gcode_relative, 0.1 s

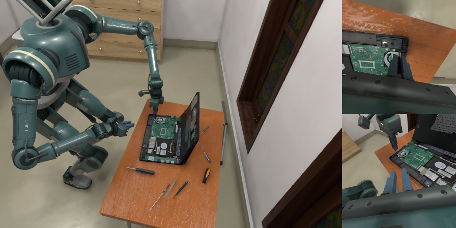R 352 -38 131, 42 77 -47, 88 -48 0, 14. L 442 150 72, -1 1 -100, 1 100 1, 9. Base. Camera 685 -828 1069, -11 70 -71, 98 20 5

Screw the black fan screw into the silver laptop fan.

T2 G91 G1 X-0.3 Y0.6 Z-0.1 A-0.1 B-0.2 C12.9 S0.0
